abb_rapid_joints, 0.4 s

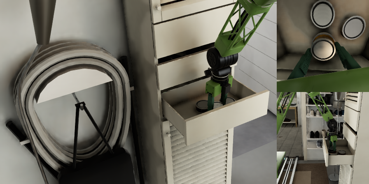R joints -3 22 126 3 27 -15, 662 36 62, 8 2 -100, 26 -96 0, 70. Torso joints 540. Camera -293 726 869, 80 -30 -52, -40 -91 -11
MoveAbsJ [-3.0,22.0,126.3,2.6,26.7,-14.6], vmax, fine, tool0;
g_MoveTo 70.5;
Set_torso [539.8];

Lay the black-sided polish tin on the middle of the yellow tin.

MoveAbsJ [-3.1,23.1,127.0,2.7,25.0,-14.8], vmax, fine, tool0;
g_MoveTo 60.7;
